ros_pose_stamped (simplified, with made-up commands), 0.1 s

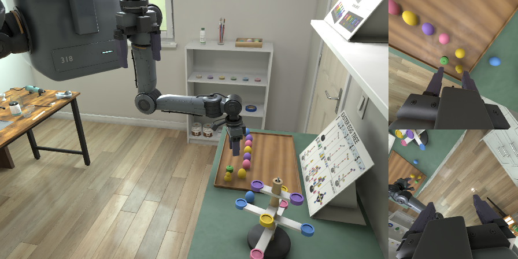R 316 55 601, 0 0 -100, 0 -100 0, 94. L 329 455 141, 5 6 -100, 84 -55 1, 46. Base. Camera 1025 -349 816, -67 56 -48, 65 76 -1
right_pose: {position: {x: 0.3157, y: 0.0551, z: 0.6009}, orientation: {x: 1.000, y: 0.000, z: 0.000, w: 0.000}}
right_gripper: {position: 0.0940}
left_pose: {position: {x: 0.3291, y: 0.4552, z: 0.1414}, orientation: {x: -0.879, y: -0.475, z: -0.035, w: 0.015}}
left_gripper: {position: 0.0464}
base: {forward: 0.0000, left: 0.0000, turn_left: 0.000}

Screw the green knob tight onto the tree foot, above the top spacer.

left_pose: {position: {x: 0.3089, y: 0.4558, z: 0.1074}, orientation: {x: -0.854, y: -0.521, z: -0.012, w: 0.008}}
